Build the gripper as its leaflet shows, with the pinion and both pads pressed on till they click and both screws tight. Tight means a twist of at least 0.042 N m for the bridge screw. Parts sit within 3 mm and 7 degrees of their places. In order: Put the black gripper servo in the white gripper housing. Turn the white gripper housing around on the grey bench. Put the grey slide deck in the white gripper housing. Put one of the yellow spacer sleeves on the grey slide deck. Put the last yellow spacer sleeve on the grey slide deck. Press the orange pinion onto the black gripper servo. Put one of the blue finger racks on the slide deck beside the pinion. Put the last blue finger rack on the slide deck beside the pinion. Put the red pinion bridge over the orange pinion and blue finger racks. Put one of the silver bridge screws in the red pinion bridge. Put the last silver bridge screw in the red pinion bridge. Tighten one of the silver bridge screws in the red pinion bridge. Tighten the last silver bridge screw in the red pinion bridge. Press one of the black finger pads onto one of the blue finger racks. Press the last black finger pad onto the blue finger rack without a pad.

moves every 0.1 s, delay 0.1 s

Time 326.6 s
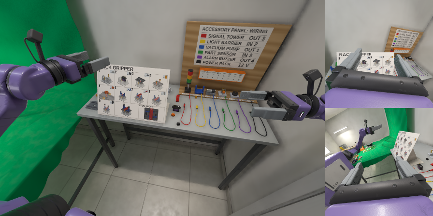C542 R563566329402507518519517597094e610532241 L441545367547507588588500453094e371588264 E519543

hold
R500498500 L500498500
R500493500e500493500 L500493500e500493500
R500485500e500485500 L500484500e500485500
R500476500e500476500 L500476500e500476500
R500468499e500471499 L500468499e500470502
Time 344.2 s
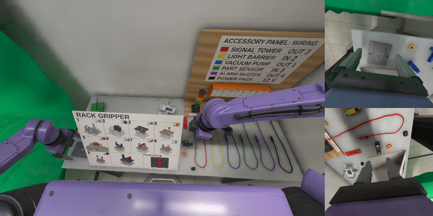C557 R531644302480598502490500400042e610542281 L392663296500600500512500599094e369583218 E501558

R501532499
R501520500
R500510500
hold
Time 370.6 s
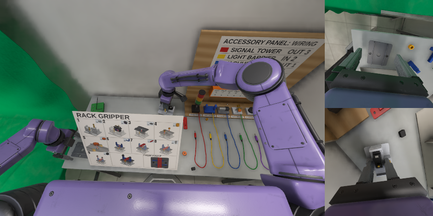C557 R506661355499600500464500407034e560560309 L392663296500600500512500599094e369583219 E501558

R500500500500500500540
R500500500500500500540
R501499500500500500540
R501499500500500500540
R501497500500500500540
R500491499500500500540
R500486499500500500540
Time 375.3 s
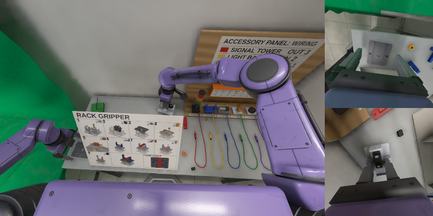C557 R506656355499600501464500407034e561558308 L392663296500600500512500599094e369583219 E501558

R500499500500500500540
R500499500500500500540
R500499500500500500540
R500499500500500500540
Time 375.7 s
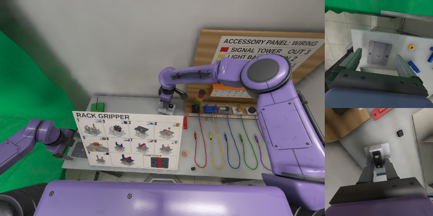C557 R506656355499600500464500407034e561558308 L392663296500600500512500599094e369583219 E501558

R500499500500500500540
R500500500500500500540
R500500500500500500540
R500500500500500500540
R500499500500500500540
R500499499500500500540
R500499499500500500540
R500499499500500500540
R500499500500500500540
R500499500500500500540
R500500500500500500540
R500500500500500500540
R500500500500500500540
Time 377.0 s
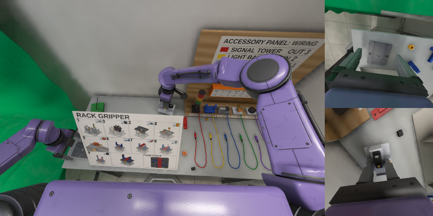C557 R505656355499600500464500407034e561558308 L392663296500600500512500599094e369583219 E501558

R500499500500500500540
R500499500500500500540
R500499500500500500540
R501499500500500500540
R501499500500500500540
R501499500500500500540
R500500500500500500540
R500500499500500500540
R500500499500500500540
R500499499500500500540
R500499500500500500540
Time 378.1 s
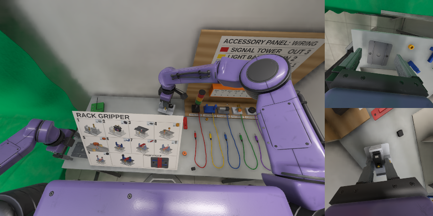C557 R505656355500600500464500407034e561558308 L392663296500600500512500599094e369583219 E501558

R500499500500500500540
R500499500500500500540
R500499500500500500540
R500499500500500500540
R500499500500500500540
R500500500501500500540
R500500500501500500540
R500500500500500500540
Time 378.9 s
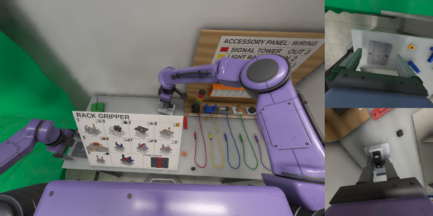C557 R505656355500600500464500407034e561558308 L392663296500600500512500599094e369583219 E501558

R500499500500500500540
R500499500500500500540
R500499499500500500540
R501499499500500500540
R501499499500500500540
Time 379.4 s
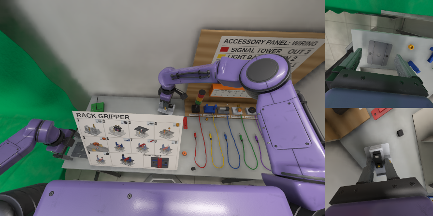C557 R505656355500600501464500407034e561558308 L392663296500600500512500599094e369583219 E501558

R501500500500500500540
R500500500500500500540
R500500500500500500540
R500499500500500500540
R500499500500500500540
R499499499500497500540
R498500498500493500540
R496501497500486500540
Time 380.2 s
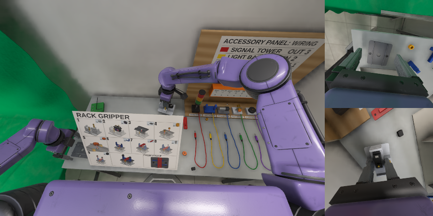C557 R505656355500600501466500406034e561558308 L392663296500600500512500599094e369583219 E501558

R494501496500481501540
R493501495500477501540
R492501495500475500540
R492502494500473500540e503508501
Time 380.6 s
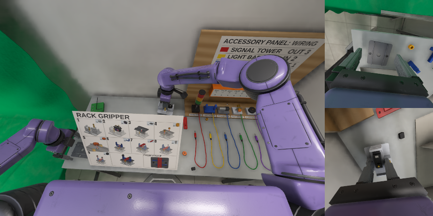C557 R504656354499600500481500402034e561559308 L392663296500600500512500599094e369583219 E501558

R492502494500473500540e502510502
R492502494500473500540
R492502494500473500540
R492501494500473500540
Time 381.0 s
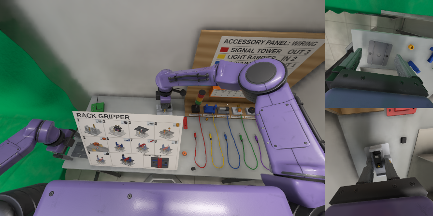C557 R501657352499600500509500400034e562561309 L392663296500600500512500599094e369583219 E501558

R491501494500473501540
R491501494500473501540
R492502494500473501540
R492501495500472500540
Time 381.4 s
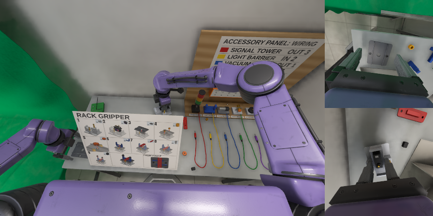C557 R499658350498600500541500409034e561564309 L392663296500600500512500599094e369583219 E501558

R492501495500472500540e500510501
R492502494500473500540
R491502494500473500540
R492502494500473500540
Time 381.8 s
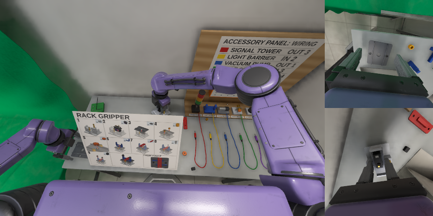C557 R496659348499600499563500422034e561566309 L392663296500600500512500599094e369583219 E501558

R491501494500473501540
R492502494500473501540
R492501495500473501540
R492502494500473500540e498508500
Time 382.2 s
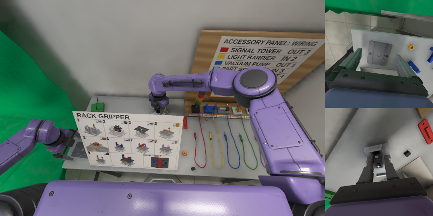C557 R493659347498600499584501446034e560569310 L392663296500600500512500599094e369583219 E501558

R492502494500473500540e499510500
R492502494500473500540
R492502495500473500540
R492502495500473500540
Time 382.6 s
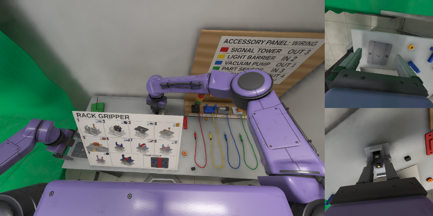C557 R491660345499600498595501469034e560571310 L392663296500600500512500599094e369583219 E501558

R492503494500473500540
R492502494500474500540
R493503494500475500540
R494503495500480500540
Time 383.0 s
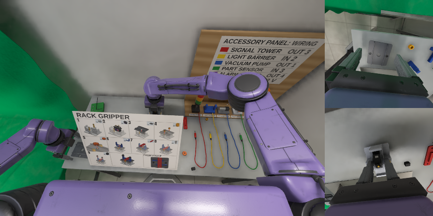C557 R488661343499600498600501501034e558573310 L392663296500600500512500599094e369583219 E501558

R496504497500484500540
R497504498500490500540e498509500
R499505499500495500540e499508500
R499505500500498500540
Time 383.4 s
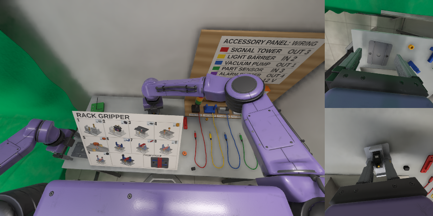C557 R487662342500600498598500518034e557575309 L392663296500600500512500599094e369583219 E501558

R500505500500500500540
R500504500500500500540
R500504500500500500540
R500503500500500500540
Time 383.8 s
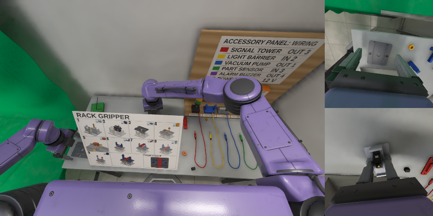C557 R487664342500600498598500518034e556576309 L392663296500600500512500599094e369583219 E501558

R501502500500500500540
R500502500499500501540
R500502500499500501540
R500502500499500500540
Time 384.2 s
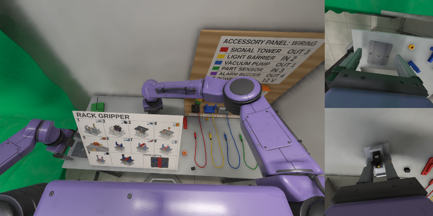C557 R487664343500600498598501518034e557576310 L392663296500600500512500599094e369583219 E501558

R501502500499500500540
R501502500499500500540
R501502500499500500540
R501502500499500500540
R500502500499500500540
R501502500499500500540
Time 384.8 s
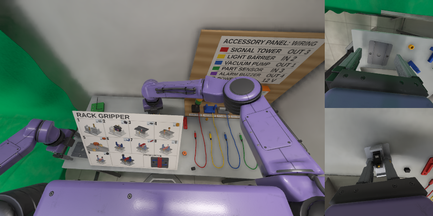C557 R487664343500600498598500519034e556576310 L392663296500600500512500599094e369583219 E501558

R500502500499500501540
R500502499499500501540
R500502499499500500540
R500502499499500500540
R501502500499500500540
R501502500499501500540
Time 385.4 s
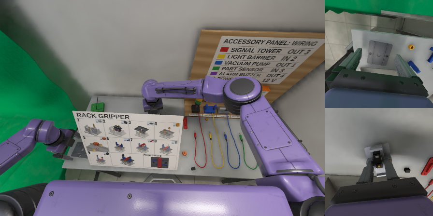C557 R487664342500600498598500519034e556576310 L392663296500600500512500599094e369583219 E501558

R501501500499501500490
R500500500499501500490
hold
R500498499
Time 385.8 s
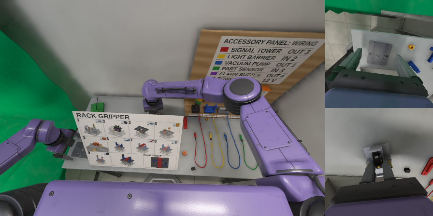C558 R487664342500600497598500518024e556576309 L392663296500600500512500599094e369583219 E501558

hold
hold
R500499500500500500505
hold
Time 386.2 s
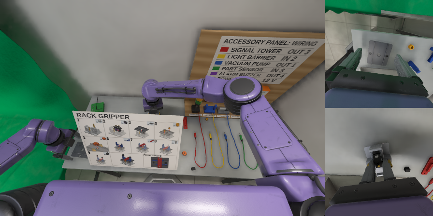C557 R487664342500600497598500518029e556576309 L392663296500600500512500599094e369583219 E501558

R500500500500500500497
R500500500
hold
hold
R500490500 L503499500500500497500
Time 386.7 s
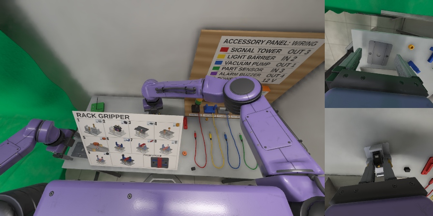C557 R487664342500600497598500518026e556576310 L392663296500600500512500599094e369583219 E501558

R500479500 L507498499499500493500
R502461500501500501500e511478501 L512497499499500489500
R506448499502500501508e517468500 L515497498498500486500
R517440498505502501500e532460497 L515497498498500486500
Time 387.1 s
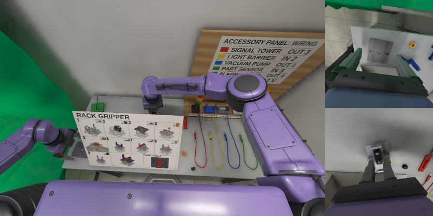C557 R487657342500600498598501518026e558573310 L394663295507600499512500599094e369583218 E501558

R529438497509504501500e543455493 L513498499499500488500
R542443496513506501500 L509498499499500491500
R553449495516507502500 L506499499
R561458494519508502500e567460474
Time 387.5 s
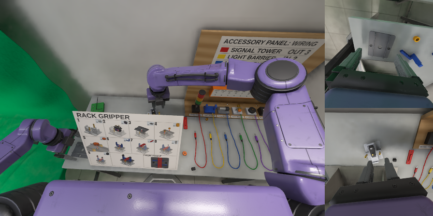C557 R496639342498600508599501514034e569560308 L398662295520598498512500599094e370584218 E501558

R566465493520509502500e569467468
R570471492521510501500e568475463 L501499500
R572475492522511500500e566484459
R573481492523511500500
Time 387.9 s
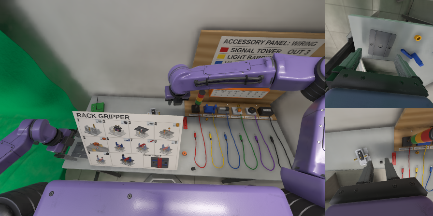C557 R518627340498595532600501503034e595548296 L398662295521598497512500599094e369585218 E501558

R574486492523511499500
R575495492523510498500
R574505492523510498500e556523449
R569520492522510498500e550535453
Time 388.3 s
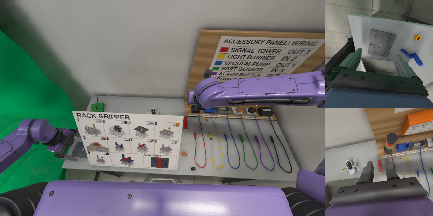C557 R538624338503586552600500494034e609548285 L398662295521598497512500599094e369585218 E501558

R562533492520509498500e539542460
R551547493516508497500e528541473
R540557494513506497500
R528563495509504498500
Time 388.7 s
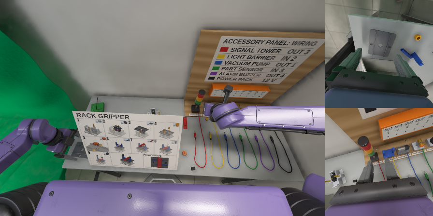C557 R558636336511572568599500484034e623562272 L398662295521598498512500599094e369585218 E501558

R519564496506503498500
R511556497
R506545498
R502531498501500500500e494515511
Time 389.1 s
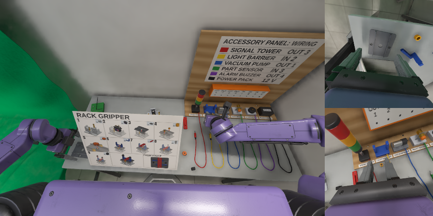C557 R563652335514568572598500481034e623568274 L398662295521598497512500599094e369585218 E501558

R501519499
hold
hold
hold
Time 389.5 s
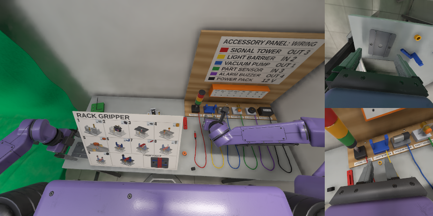C557 R563658335514568572598500481034e621571277 L398662295521598497512500599094e369585218 E501558

hold
hold
L501510500
L503519500
L503526500
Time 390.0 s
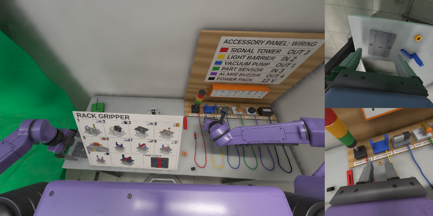C557 R563658335514568572598500481034e621572277 L398663295521598497512500599094e369585218 E501558

L503527501
L502521501
L502515500
hold
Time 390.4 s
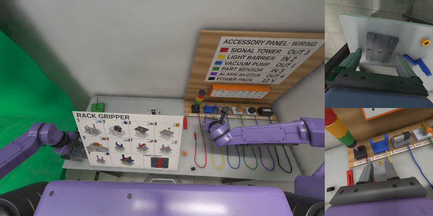C557 R563658335514568572598500481034e621572277 L399672295521598497512500599094e368585222 E501558

hold
hold
hold
hold
hold
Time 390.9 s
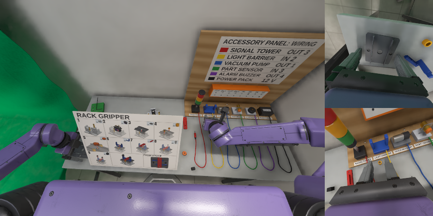C557 R563658335514568572598500481034e621572278 L399672296520598498512500599094e368585222 E501558

hold
L501501499
L501500499500500500460
L501500499500500499460
L501500499500500499460
L500500500500500499490
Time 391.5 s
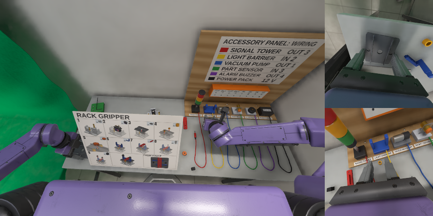C557 R563658335514568572598500481034e621572277 L399672295521598498512500599075e368585222 E501558

L500500500500500500490
L500500500500500500490
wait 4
L500495500
L500490500
L500486500
L500485500
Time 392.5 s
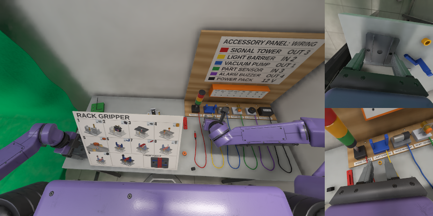C557 R563658335514568572598500481034e621572277 L399670295521598498512499599075e369585221 E501558

L500489499
L500493500
hold
hold
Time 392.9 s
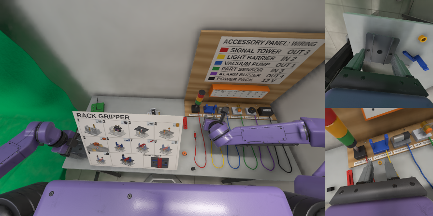C557 R563658335514568572598500481034e621572277 L399667295521598498512500599075e369585220 E501558

hold
hold
Le504512495
Le509525490
Le514536486
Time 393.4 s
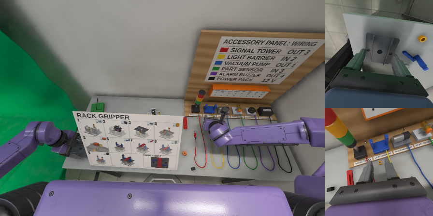C557 R563658335514568572598500481034e621572277 L399667295521598498512500599075e369586219 E501558

Le518542486
Le521545487
Le524546489
Le527546492
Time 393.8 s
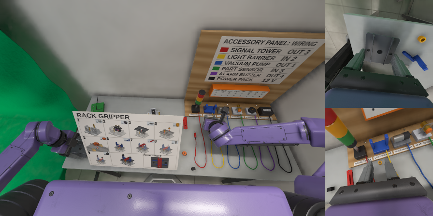C557 R563658335514568572598500481034e621571277 L399666295521598498512499599075e376600214 E501558

Le525539495
hold
hold
hold
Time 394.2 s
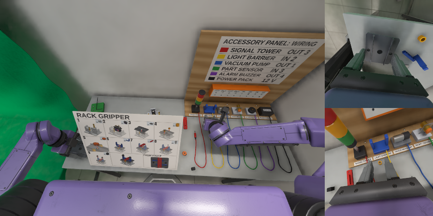C557 R563658335514568572598500481034e621572277 L399667295521598498512500599075e381609213 E501558

hold
hold
L500490500
L500477500
L501459500
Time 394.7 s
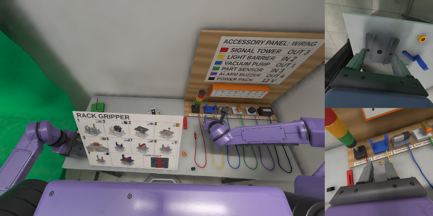C557 R563658335514568572598500481034e621572277 L399666295521598498512500599075e381610213 E501558

L501444500
L501433501
L502427501499501500500
L502423503
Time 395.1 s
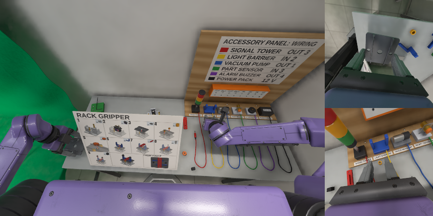C557 R563658335514568572598500481034e621572277 L399652295521598498512499599075e379606213 E501558

L503422503499502499500
L504422505500502499500
L506422506500503499500
L507422508500504500500
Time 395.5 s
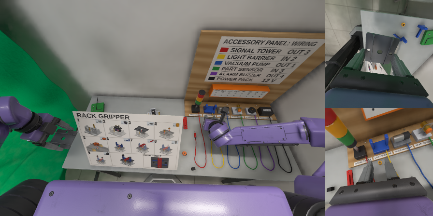C557 R563658335514568572598500481034e621572277 L400629296521598498513499599075e373599218 E501558

L509423511499505500500
L513427515499506500500
L517435520500508499500
L522452525500510499500
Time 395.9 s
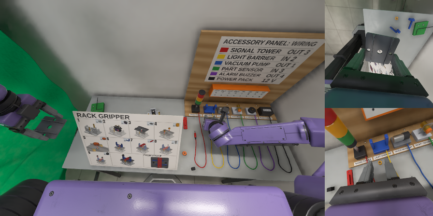C557 R563658335514568572598500481034e621572277 L402605299520598497518500598075e367588229 E501558

L526470530500513499500
L535486536500517500500
L543496543501520500500
L552501545501523500500
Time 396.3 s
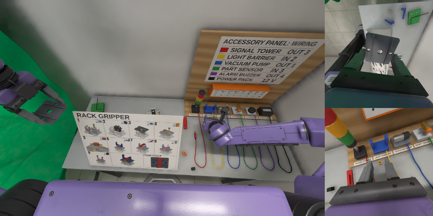C557 R563658335514568572598500481034e621572277 L411593309519598493533501594075e365571247 E501558

L558504545501525499500
L563505541501526499500
L565506537501526499500
L568507531501526499500
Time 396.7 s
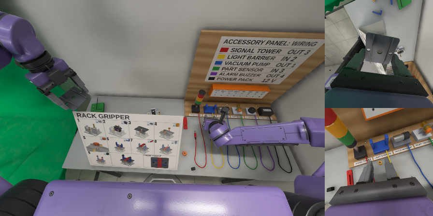C557 R563658335514568572598500481034e621572277 L428594322516598488556501583075e371555265 E501558

L570509526501526498500
L572513520501527498500
L573518514501526498500
L572525508501526499500
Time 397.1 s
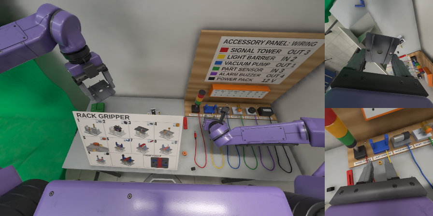C557 R563658335514568572598500481034e621572277 L449597330513598484577501564075e384546282 E501558

L571531503501524499500
L567539499501523499500e544509543
L562546496501521499500
L555554494500518499500
